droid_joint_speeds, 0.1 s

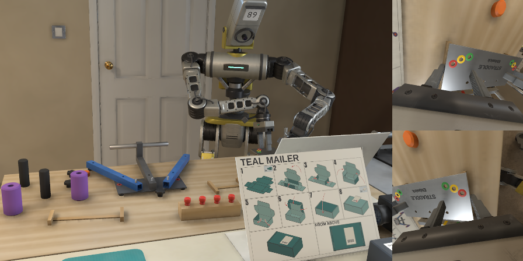R joints 56 -9 -90 96 39 -94 164, 301 157 64, 28 14 -95, -85 -43 -31, 60. L joints 66 37 -72 66 87 -97 -37, 483 244 66, -30 -15 -94, -84 -42 33, 60. Torso joints 419. Base. Camera 2132 48 670, -95 -11 -28, -12 99 4

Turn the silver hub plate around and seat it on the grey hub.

[0.00, 0.01, 0.01, 0.00, 0.01, 0.01, -0.01, 0.48, 0.01, -0.03, 0.00, -0.04, 0.00, -0.01, -0.01, 0.48, 0.000, 0.000, 0.000, 0.00]
